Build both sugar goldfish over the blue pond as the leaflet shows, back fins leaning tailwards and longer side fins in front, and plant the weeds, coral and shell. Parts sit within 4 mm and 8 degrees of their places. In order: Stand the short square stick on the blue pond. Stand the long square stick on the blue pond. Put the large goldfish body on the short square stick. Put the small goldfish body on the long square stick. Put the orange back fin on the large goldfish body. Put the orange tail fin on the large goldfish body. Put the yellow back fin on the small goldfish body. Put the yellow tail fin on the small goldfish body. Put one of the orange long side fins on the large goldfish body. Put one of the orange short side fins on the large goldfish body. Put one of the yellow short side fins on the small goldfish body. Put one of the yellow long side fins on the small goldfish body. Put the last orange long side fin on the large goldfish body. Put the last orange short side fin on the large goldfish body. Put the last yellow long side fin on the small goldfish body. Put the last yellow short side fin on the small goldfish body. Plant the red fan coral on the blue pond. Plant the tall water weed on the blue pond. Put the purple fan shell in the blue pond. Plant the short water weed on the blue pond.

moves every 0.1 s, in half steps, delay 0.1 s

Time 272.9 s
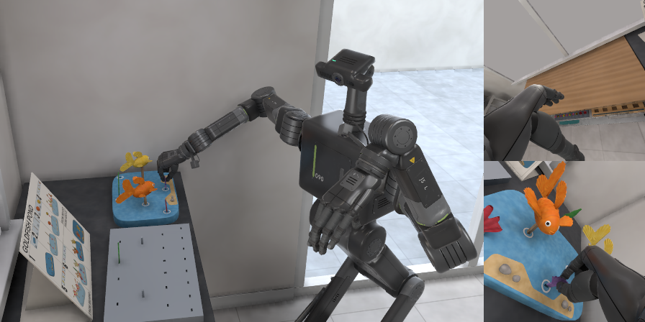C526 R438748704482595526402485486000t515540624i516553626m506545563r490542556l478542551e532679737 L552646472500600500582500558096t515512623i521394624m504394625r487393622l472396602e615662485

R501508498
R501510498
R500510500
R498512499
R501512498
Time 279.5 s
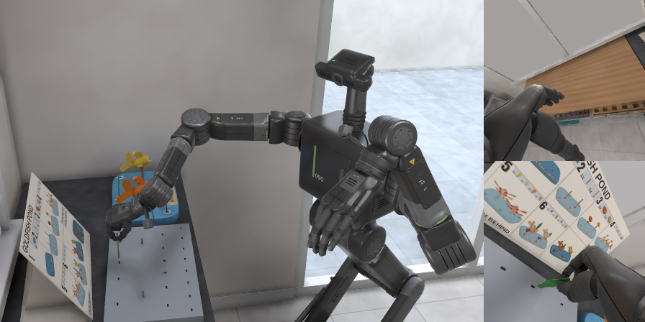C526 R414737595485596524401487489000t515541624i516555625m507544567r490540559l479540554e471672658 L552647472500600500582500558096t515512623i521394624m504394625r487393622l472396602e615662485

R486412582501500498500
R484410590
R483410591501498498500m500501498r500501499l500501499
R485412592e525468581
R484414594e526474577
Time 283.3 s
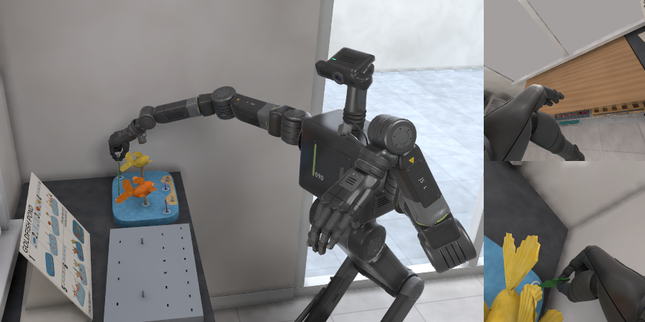C526 R390738726487596524402491485000t515541624i516555625m507545563r490543556l478542551e494673715 L551646472500600500582500558096t515512623i521394624m504394625r487393622l472396602e615662485

hold
R503496499
hold
hold
hold
R501502496501500503500
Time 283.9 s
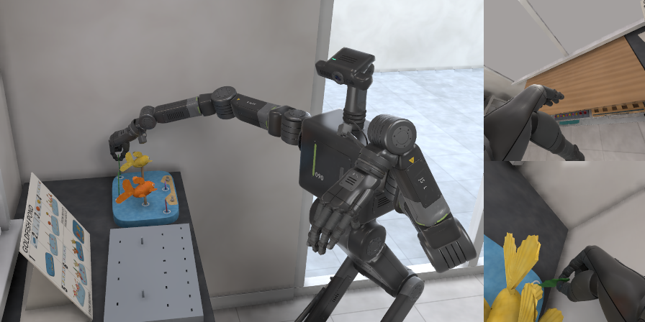C526 R390738726487596524402491485000t515541624i516555625m507545563r490543556l478542551e495673716 L551646472500600500582500558096t515512623i521394624m504394625r487393622l472396602e615662485

R501506496
R501510496
R503508499
R503510499
R503510499
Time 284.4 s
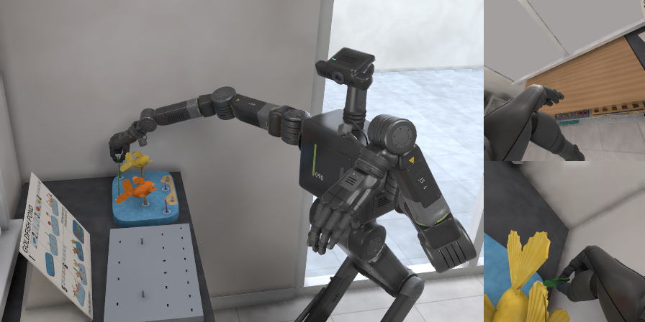C526 R390740726486596524402490485000t515541624i516555625m507545563r490543556l478542551e495673715 L551646472500600500582500558096t515512623i521394624m504394625r487393622l472396602e615662485

R501510498
R501510498
R501510498
R502508501
R502504501
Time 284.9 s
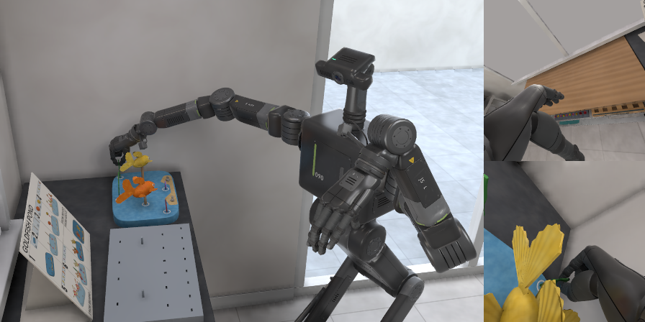C526 R390743726486596524402490485000t515541624i516555625m507545563r490543556l478542551e494674715 L551646472500600500582500558096t515512623i521394624m504394625r487393622l472396602e615662485

hold
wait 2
R503498499t501505498i501495498
Rt500501500i500499500
Rt500499500i500501500
Rt500498500i500501500
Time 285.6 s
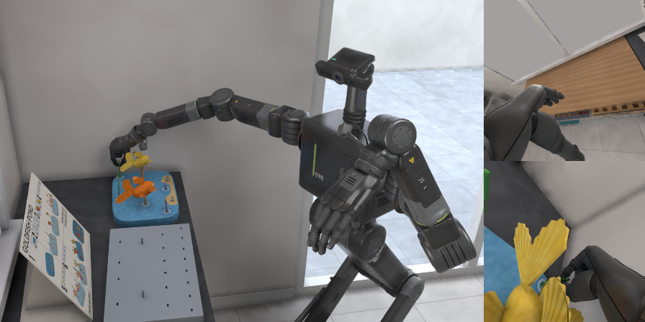C526 R390744726486596524402490485000t515540625i516556626m507545563r490543556l478542551e494674714 L551646472500600500582500558096t515512623i521394624m504394625r487393622l472396602e615662485

R501498498t500498500i500502500
R501494498t500497500i499503500
R501480496t500492500i499508500m500498503r500498503l501499503
R504458495t500492500i499506500m500497505r501497504l500499503
R509432493502498501500m500499507r500498506l501498506
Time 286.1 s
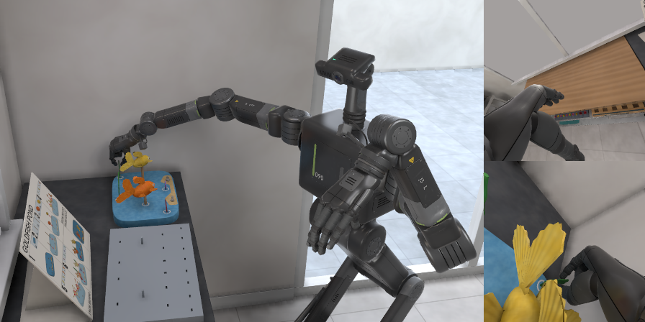C526 R390742725486596524402490485004t515534625i515562625m507543565r490542558l478541552e494674714 L551646472500600500582500558096t515512623i521394624m504394625r487393622l472396602e615662485

R515412488503496497500l500499503
R528396486505494493500m499500503
R544390483505490491500m499500502r500500502l500500502
R566396481508490490500m500500502e553508542
R585408475508488490500m500500502r500500502
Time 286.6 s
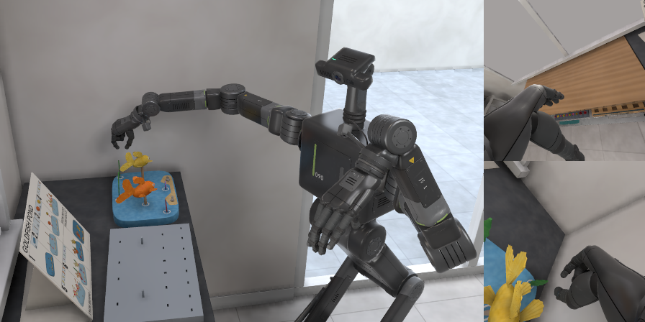C526 R396721723489596526402494480008t515530625i515564626m506542571r490540563l478539557e501671721 L551646472500600500582500558096t515512623i521394624m504394625r487393622l472396602e615662485

R602428470508490488500r500500502l501500502
R611440467506490487500m500501502r500500502
R616454464506490487500
R619460463506490489500
R614462464506490489500
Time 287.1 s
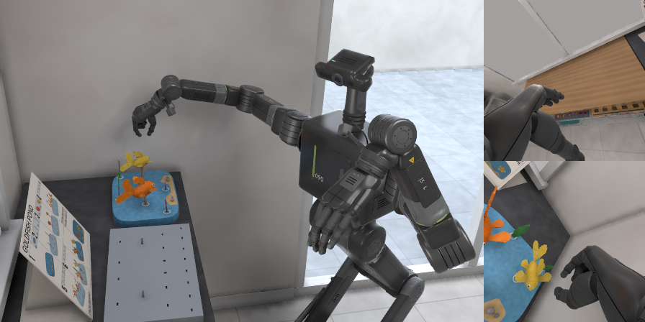C526 R423705716494594532404504471009t515530625i515564626m507543574r490540566l479539559e520675733 L552646473500600500582500558096t515512623i521394624m504394625r487393622l472396602e614662485

R605462467506490489500
R581466473503492491500e520544503 Le501500498
R556474479503494492500
R526486486
hold
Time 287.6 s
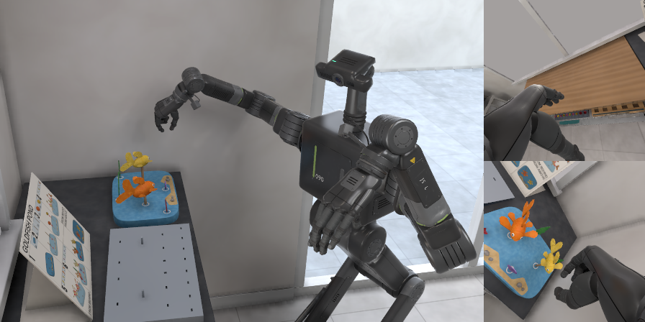C526 R441697711497593535406509467009t515530625i515564626m507543574r490540566l479539559e527682735 L552646472500600500582500558096t515512623i521394624m504394625r487393622l472396602e614662485

R501500496
hold
hold
hold
hold
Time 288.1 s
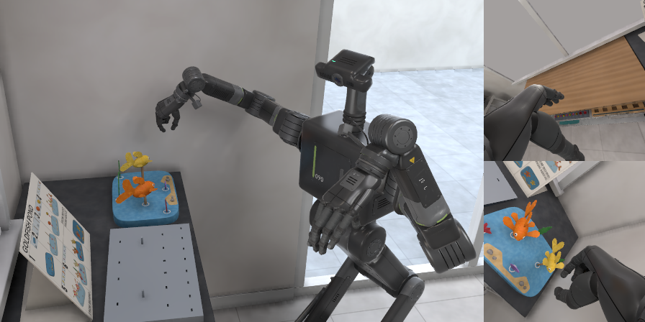C526 R441698710498594535406510466009t515530625i515564626m507543574r490540566l479539559e527682735 L552646473500600500582500558096t515512623i521394624m504394625r487393622l472396602e614662485

R499500497
hold
R499500497
hold
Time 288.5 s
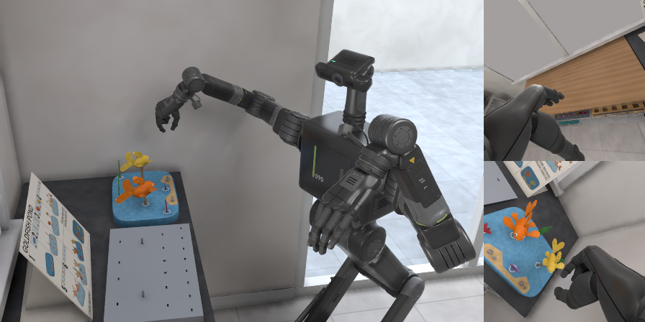C526 R441698710498594535406510466009t515530625i515564626m507543574r490540566l479539559e526682735 L552646473500600500582500558096t515512623i521394624m504394625r487393622l472396602e614662485

hold
hold
hold
hold
hold
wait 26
done
